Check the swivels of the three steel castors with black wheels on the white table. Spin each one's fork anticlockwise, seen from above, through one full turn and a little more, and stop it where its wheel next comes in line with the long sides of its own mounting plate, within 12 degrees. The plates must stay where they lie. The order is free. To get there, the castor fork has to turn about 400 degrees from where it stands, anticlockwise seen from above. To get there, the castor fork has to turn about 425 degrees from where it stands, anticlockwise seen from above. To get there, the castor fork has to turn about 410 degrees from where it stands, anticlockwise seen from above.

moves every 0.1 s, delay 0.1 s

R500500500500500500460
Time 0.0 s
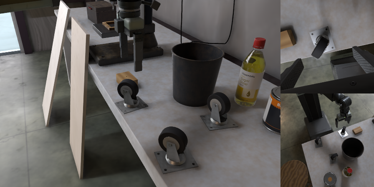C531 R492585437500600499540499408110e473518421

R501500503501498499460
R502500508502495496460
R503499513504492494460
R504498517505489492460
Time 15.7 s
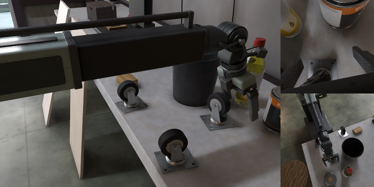C531 R581614414533593513536500407110e535552396

R485500507500498500500
R478500505
R475501501500499501500
R473501494
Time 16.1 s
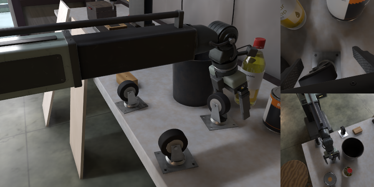C531 R572615416533594513538500408110e527552397

R472501487
R474501480500501501500
R479501475499502501500
R486500472499503501500
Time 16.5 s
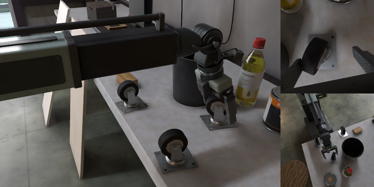C531 R561615407532594513537500407110e516552390

R493500470500504501500
R502500469500504501500
R509500471500504500500
R517500476500504500500
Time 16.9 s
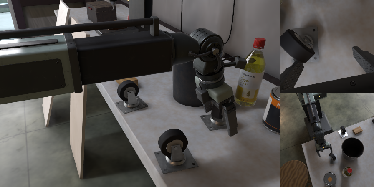C531 R561615394532594511531500405110e516552379

R524500482500504500500
R529500490499503499500
R531499498499502499500
R531499507500501499500
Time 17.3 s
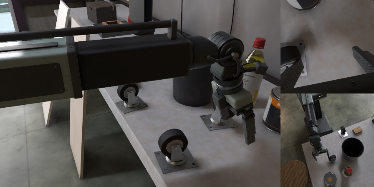C531 R573615390533594509527500404110e527552377

R530499514501499499500
R526499521500498499500
R520499526500497499500
R512499529500497499500
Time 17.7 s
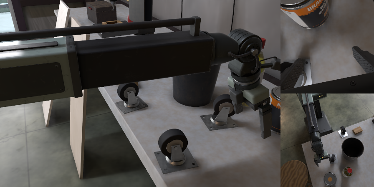C531 R585615398533594510530500405110e538552384

R504499529500497499500
R495499531501496499500
R486499530501496500500
R477500524500496500500
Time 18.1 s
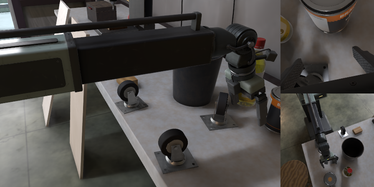C531 R583614411533593512535500406110e537552394

R470500517500496500500
R467500506500497501500
R467501496
R471501488500500501500
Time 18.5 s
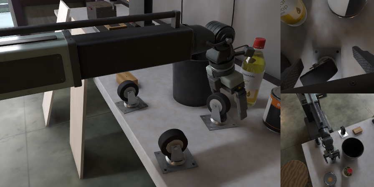C531 R569615415532594513539500408110e524552396

R475501483500501501500
R481501482
R487501483500502501500
R493501487
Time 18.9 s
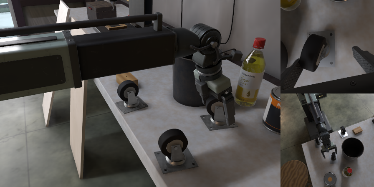C531 R560615407532594513537500407110e516552390

R497500492
R499500496
hold
R498500504
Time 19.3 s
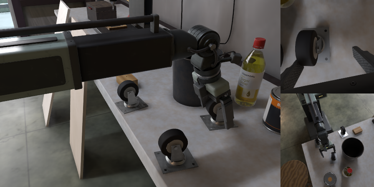C531 R560615405531594513536500407110e515552388

R496500510499499500500
R497500508
R499500503
hold
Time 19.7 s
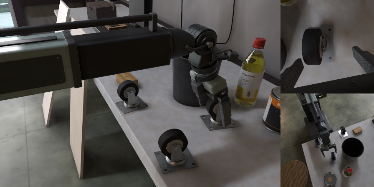C531 R559615408531594512537500407110e514552390

hold
R500498500
R500493500e500493499
R500486500e500486499
R500479500e498481498
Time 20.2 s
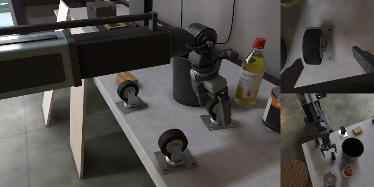C531 R558613408531594512537500407110e514549390

R500473500e496478498
R500470500e495478497
R499473500500500501500e497479498
R500474500e499479499
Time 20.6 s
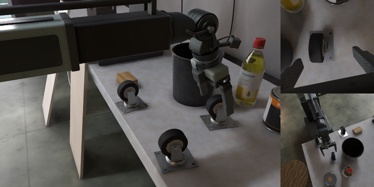C531 R558603408533594513537500407110e513539390

R500473500e499479499
R500473500e499479499
R500473500e499479499
R500474500e500479500
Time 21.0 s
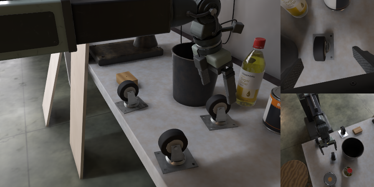C531 R558593408533594513537500407110e513529390

R500477500e502479501
R500484500e503483501
hold
hold
